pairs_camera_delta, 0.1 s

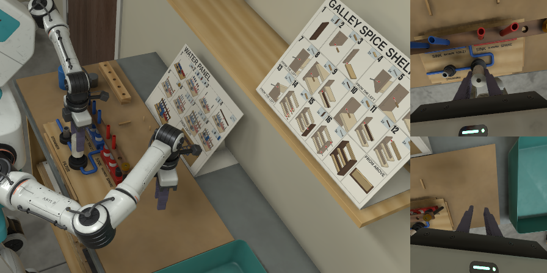R -131 186 1582, -15 71 69, 21 70 -68, 32. L -421 23 1793, -16 71 69, 48 67 -57, 35. Base. Camera 1452, 15 -70 -69

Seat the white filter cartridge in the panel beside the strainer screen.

L: position x=+0 y=+1 z=+4 rotation rx=+0.0 ry=-0.1 rz=+0.0 grip=-35 | base forward=+0 left=+0 turn_left=+0.0
